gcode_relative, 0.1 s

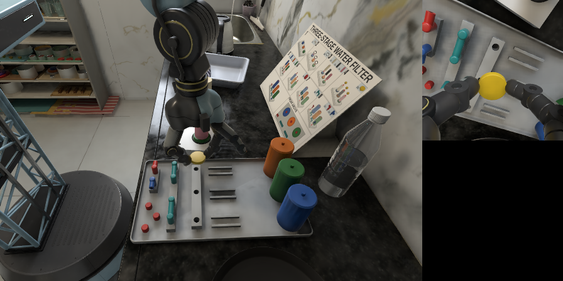R 636 -244 113, 4 -2 -100, 95 32 4, 31, tips 0 -28 175, 30 105 172, 0 26 177, -30 105 172. Base. Camera 618 -618 516, 9 72 -69, 99 -10 3

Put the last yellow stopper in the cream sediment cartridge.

G91 G1 X2.4 Y17.1 Z12.5 A-0.7 B-0.3 C3.9 S15.9
M100 (index) 0.0 2.2 -1.8
M100 (ring) 0.0 -1.4 0.9
